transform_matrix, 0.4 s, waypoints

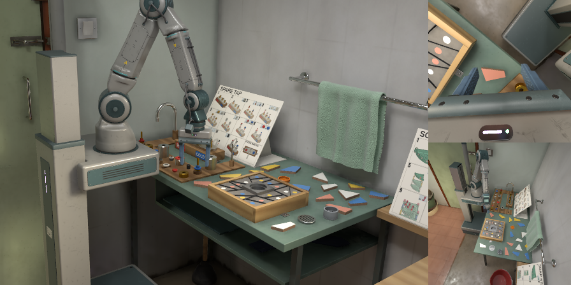R 246 -237 115, -1 -1 -100, -70 72 0, 79. Base. Camera -771 -1617 717, 60 75 -29, 79 -62 3
matrix: -0.716 -0.698 -0.012 0.246 -0.698 0.716 -0.007 -0.237 0.013 0.004 -1.000 0.115; gripper: 0.079
base: 0.000 0.000 0.000

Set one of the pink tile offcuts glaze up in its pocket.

matrix: -0.605 -0.796 -0.001 0.304 -0.796 0.605 -0.008 -0.208 0.007 -0.004 -1.000 0.048
